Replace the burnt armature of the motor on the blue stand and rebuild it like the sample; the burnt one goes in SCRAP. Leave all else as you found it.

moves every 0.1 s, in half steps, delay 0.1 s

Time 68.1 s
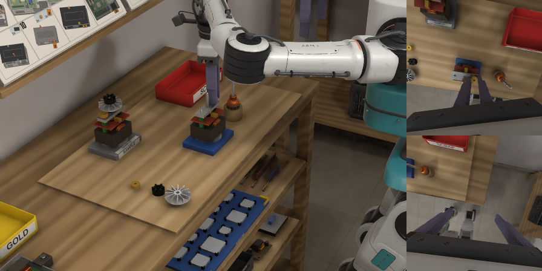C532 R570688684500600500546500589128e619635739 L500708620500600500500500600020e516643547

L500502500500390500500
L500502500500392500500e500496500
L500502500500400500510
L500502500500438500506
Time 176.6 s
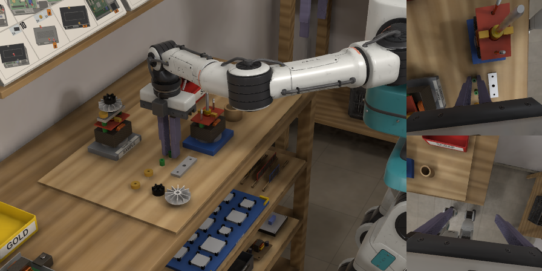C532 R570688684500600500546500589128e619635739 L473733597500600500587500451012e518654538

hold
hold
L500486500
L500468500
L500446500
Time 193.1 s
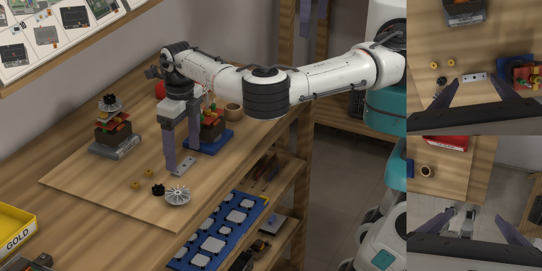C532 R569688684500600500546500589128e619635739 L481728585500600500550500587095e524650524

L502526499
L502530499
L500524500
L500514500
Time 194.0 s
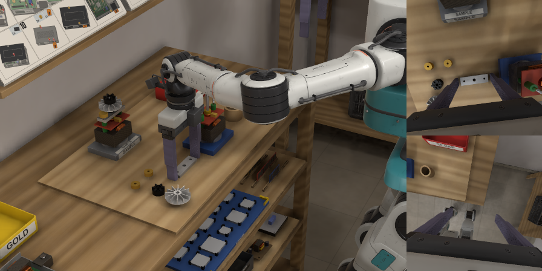C532 R570688684500600500546500589128e619635739 L481734585500600500550500587094e524653524

hold
hold
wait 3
L500486500
L500468500
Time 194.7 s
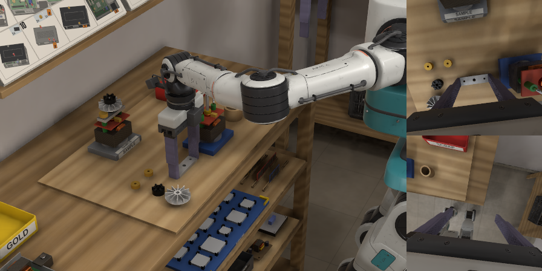C532 R569688684500600500546500589128e619635739 L481734584500600500550500587081e524652524

L500446500e504476495
L502430499
L502414503
L505402511
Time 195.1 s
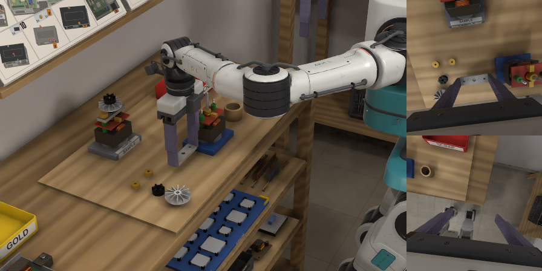C532 R570688684500600500546500589128e619635739 L481720584500600500550500587081e525647523

L514400524
L520408537e492464524
L529422555e488462537
L536438572e485468546
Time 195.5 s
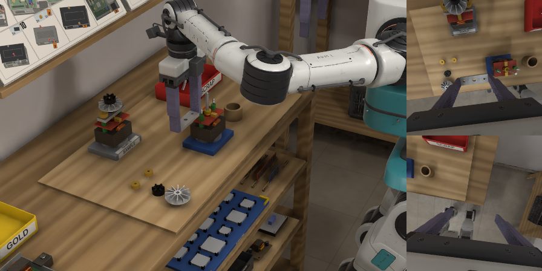C532 R570688684500600500546500589128e619635739 L485699591500600500549500587081e523639528

L542460582e481474555
L542478585e482480557
L535500571
L526514550
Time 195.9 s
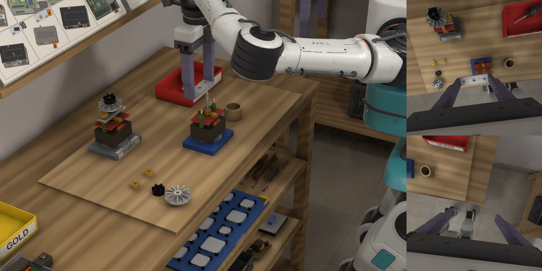C532 R570688684500600500546500589128e619635739 L494691609500600499550501587081e519635540

L515524526
L504526509
L500518500
hold
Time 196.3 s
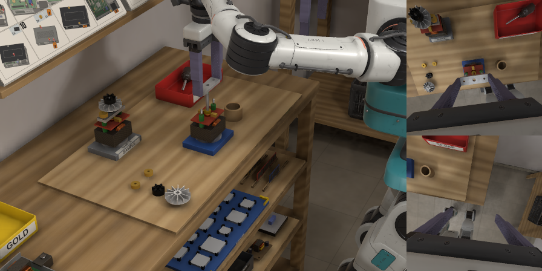C532 R569688684500600500546500589128e619635739 L496696614500600500550500587081e518637542

hold
hold
hold
L497504499
L497510499
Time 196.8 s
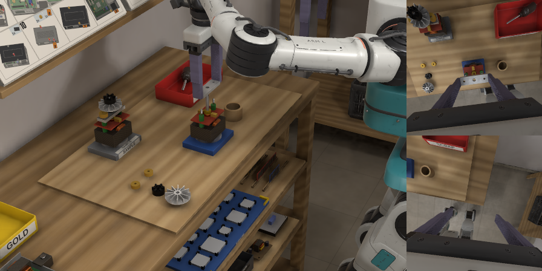C532 R570688684500600500546500589128e619635739 L496697614500600500550500587081e518637542

L499512498
L500510500
L500506500
hold
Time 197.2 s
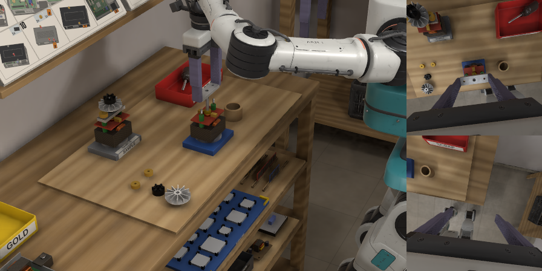C532 R570688684500600500546500589128e619635739 L496699614500600500550500587081e518638542

hold
L502510499500498500500
L502522499
L500528500
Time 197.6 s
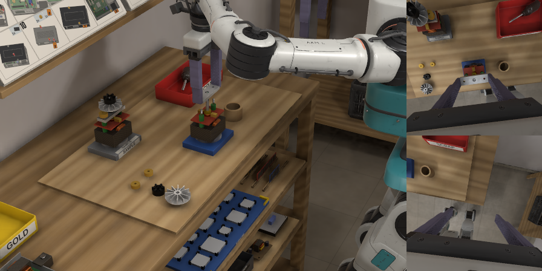C532 R570688684500600500546500589128e619635739 L496702613500600500549500587081e518639542

L498530501
L500526500
L500516500
L500506500501500502500
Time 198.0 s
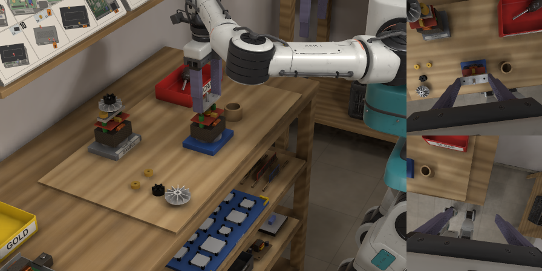C532 R569688684500600500546500589128e619635739 L496707614500600500549500587081e518641542

L500502500
hold
hold
L500506500
L500512500
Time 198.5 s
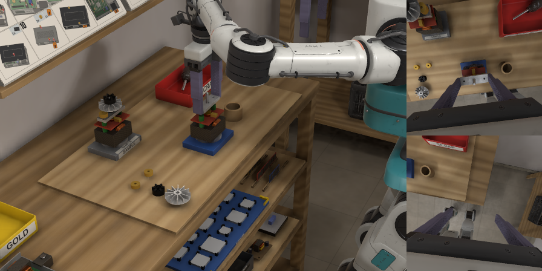C532 R570688684500600500546500589128e619635739 L496707614500600500549500587081e518642541

L500516500e499500503
L500514500e499500503
hold
L500502500
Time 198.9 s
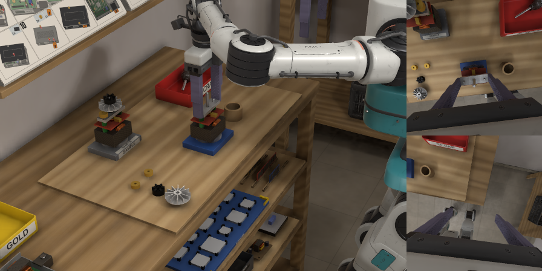C532 R570688684500600500546500589128e619635739 L496710614500600500549500587081e518642541

hold
hold
L500500500500500500514
hold
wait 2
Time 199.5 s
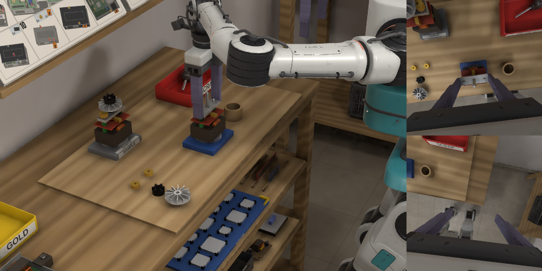C532 R569688684500600500546500589128e619635739 L496710614500600500549500587095e518642541

hold
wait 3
L500486500
L500468500
L500446500
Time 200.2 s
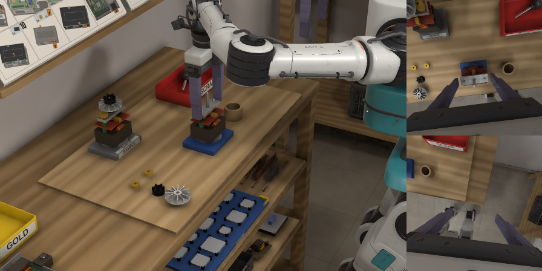C532 R569688684500600500546500589128e619635739 L496708614500600500549500587095e518641541

L499430498500498500460
L495434496500494500460
L488450489500488500460e506474498
L467472469499484498500
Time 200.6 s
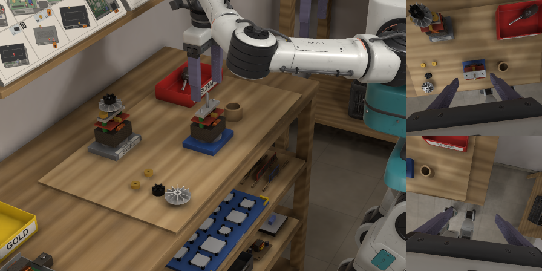C532 R570688684500600500546500589128e619635739 L495695613499600501546500589092e519636541

L446492447499478498460
L433502431500474500475
L427504426500472500500
L424510425498468501500
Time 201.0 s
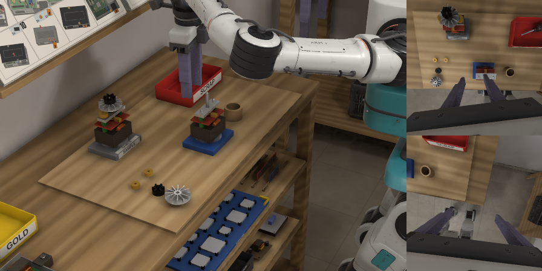C532 R569688684500600500546500589128e619635739 L483692600500600500529499596052e520637535

L426522427498466501500e505510482
L430542431498464501500e505512485
L439560437499460503500e501520487
L452580453499460503500e499530491
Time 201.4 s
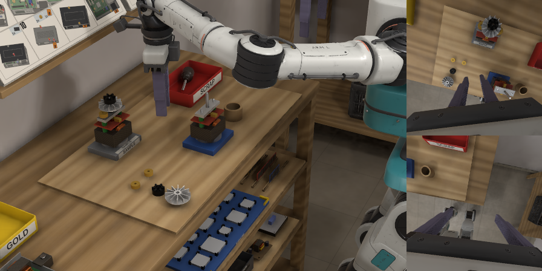C532 R570688684500600500546500589128e619635739 L467699585501600500503500600034e521641532

L464594467500462500500e498536497
L478596481500466500500e497536499
L489590491499472503500e497532499
L496566498499484503500e501526497
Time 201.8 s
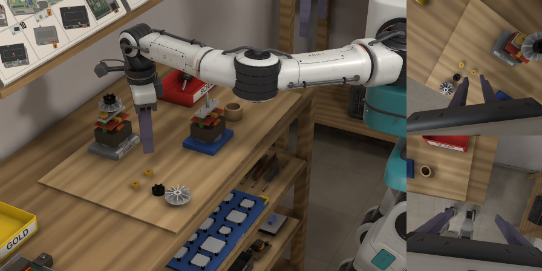C532 R569688684500600500546500589128e619635739 L460720578501600500475500597034e520648533

L500540500501492502500e501514497
L500518500
L500506500500500500500
hold
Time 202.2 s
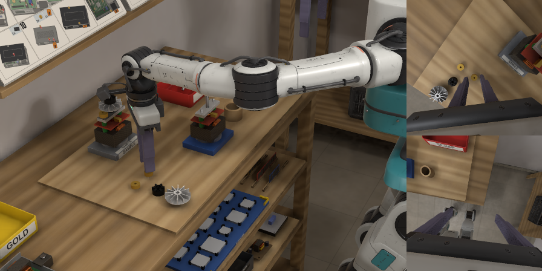C532 R569688684500600500546500589128e619635739 L460728578500600500469500595034e520650533

hold
hold
L501512502
L501524502
L501526502
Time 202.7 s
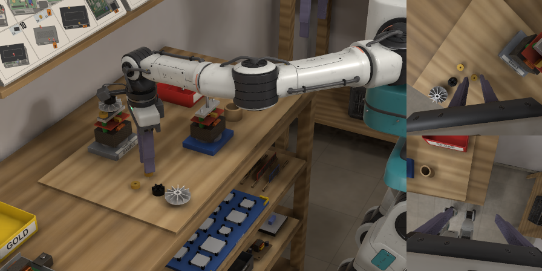C532 R570688684500600500546500589128e619635739 L460730578500600500469500595034e520651533

L500522500
L500512500
L500504500
L500500500
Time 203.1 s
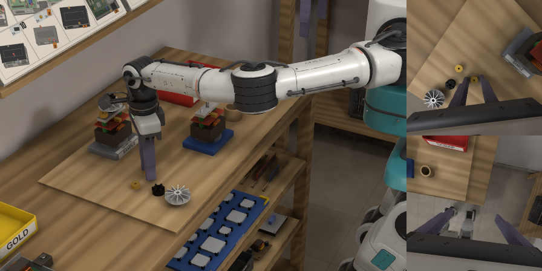C532 R570688684500600500546500589128e619635739 L460733578500600500469500595034e519653533

L500500500500500500476
hold
hold
hold
hold
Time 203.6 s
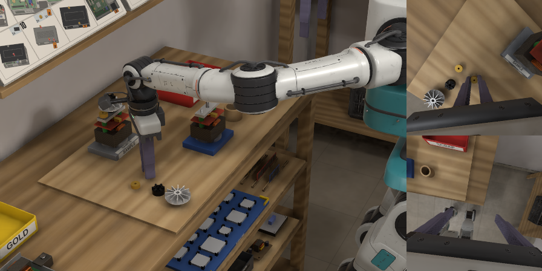C532 R569688684500600500546500589128e619635739 L460733578500600500469500595020e519653533

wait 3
L500486500
L500468500
L500442500500494500500
L501420502500488500500
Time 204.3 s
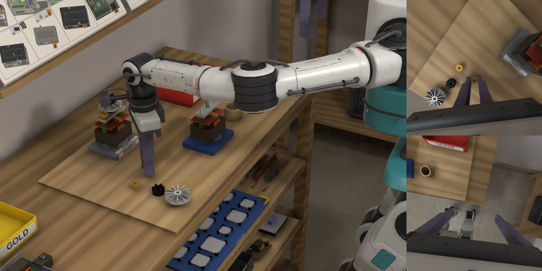C532 R569688684500600500546500589128e619635739 L460728578500600500469500595020e520650532

L506406506500480500500e503460498
L513400513499472498500
L524402525499468498500
L535410539500466500500
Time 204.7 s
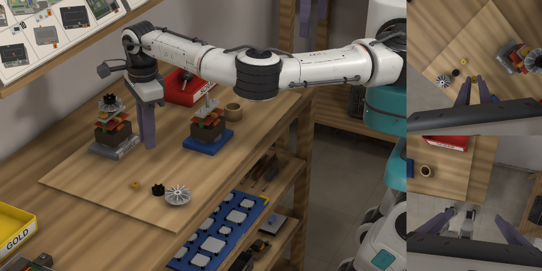C532 R570688684500600500546500589128e619635739 L462707580500600500452500588020e521642532

L549428552500466500500
L560444561501466497500e500470514
L565462570501466497500e497474521
L568478575500468500500e497482521
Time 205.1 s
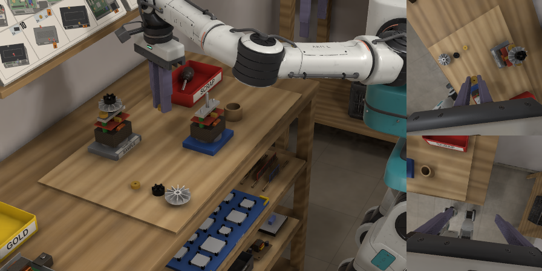C532 R569688684500600500546500589128e619635739 L474692592500600500431500572020e521636535

L572492577500472500500e495488525
L572496577502474499500e491488534
L569500576502474499500e493488536
L566502571502476499500e493486540
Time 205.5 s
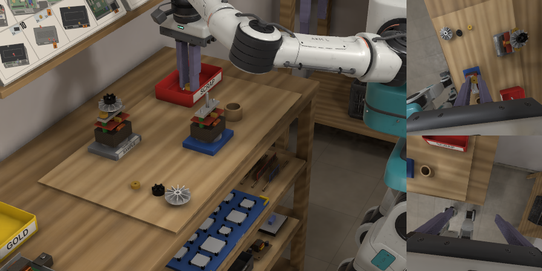C532 R570688684500600500546500589128e619635739 L490690609499600499417500556020e519633542

L551508555502480499500
L534514537502484499500
L517524518502488499500
L503528505
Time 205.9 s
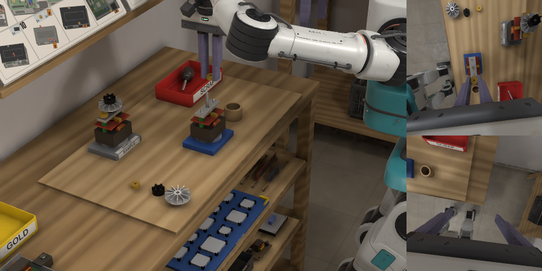C532 R570688684500600500546500589128e619635739 L500693620499600500410500544020e518632548

L499518498
L499506498
hold
hold
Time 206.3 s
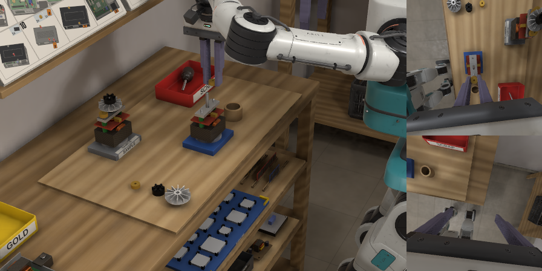C532 R570688684500600500546500589128e619635739 L500696620500600500409500542020e518633547

hold
L502514499
L502530499
L500540500
L500542500
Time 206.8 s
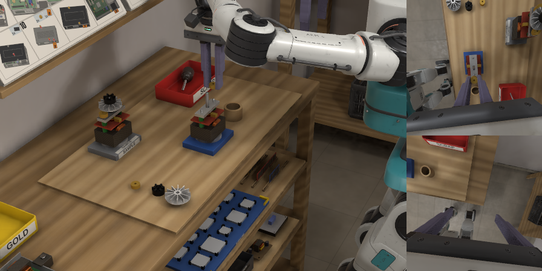C532 R570688684500600500546500589128e619635739 L500700620500600500409500543020e517636547

L500534500
L500522500
L500512500
hold
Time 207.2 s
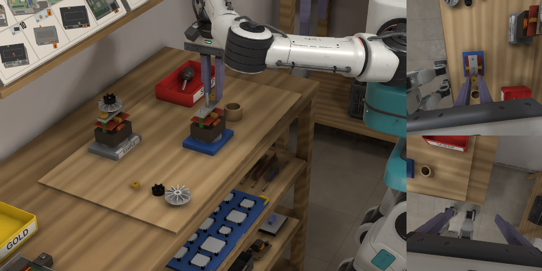C532 R569688684500600500546500589128e619635739 L500707620500600500409500542020e517638547

hold
L500500500500546500500e500500500
L500500500500592500500
L500500500500606500500
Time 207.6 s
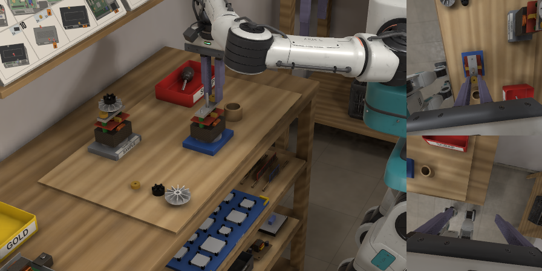C532 R570688684500600500546500589128e619635739 L500707620500600500422500563020e517639547

L500500500500608500500e498506504
L500500500500610500500
L500500500500610500500e499502503
L498500501500608500500
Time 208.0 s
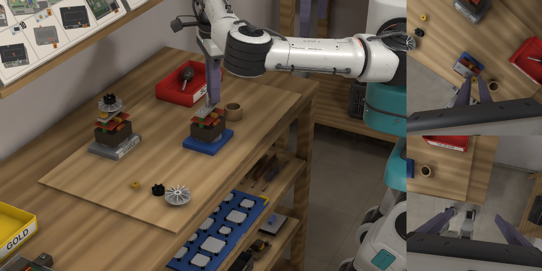C532 R570688684500600500546500589128e619635739 L500707620500600500494500600020e517640547

L498500501500608500500
L498500501500608500500e498506504
L498500501500610500500
L498500501500610500500
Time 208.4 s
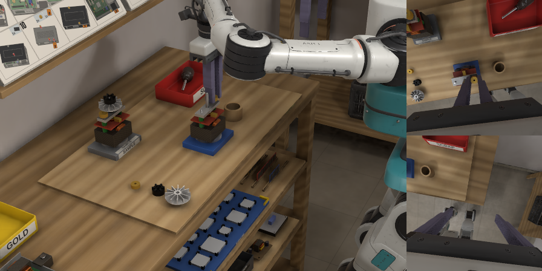C532 R569688684500600500546500589128e619635739 L500707620500600500570500572020e516642547

L500500500500608500500e500502500
L498500501500608500500
L498500501500610500500
L498500501501610502500e500500500
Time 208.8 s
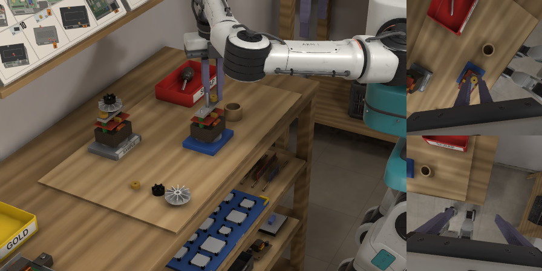C532 R570688684500600500546500589128e619635739 L500707620500600500600499496020e516643547

L500500500501608502500
L500500500500608500500
L501500502500610500500
L501500502500610500500e500500500
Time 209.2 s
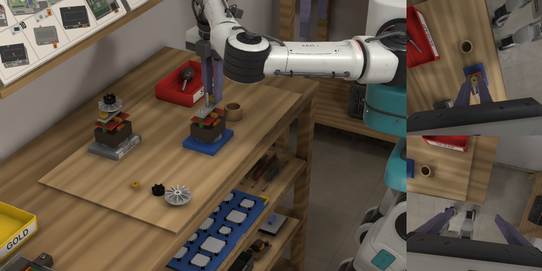C532 R569688684500600500546500589128e619635739 L500707620500600500564500423020e516644547

L500500500500608500500
L500500500500608500500
L500500500500610500500
L500500500502610499500e500500500
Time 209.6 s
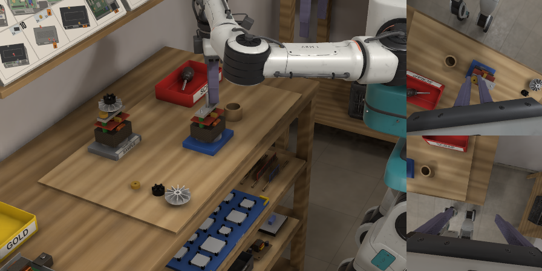C532 R569688684500600500546500589128e619635739 L500707620500600499486499401020e516645547

L500500500500602500510
L500500500500562500506
L500500500500522500500
hold
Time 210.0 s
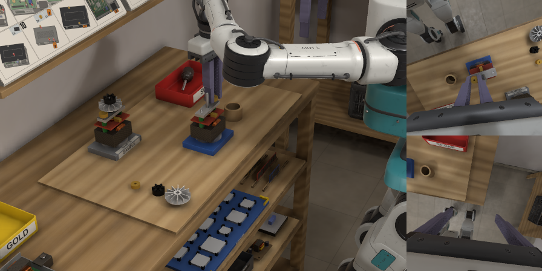C532 R570688684500600500546500589128e619635739 L500707620500600500433500426020e516645547

hold
hold
L500500500500492500500
L500500500500454500500
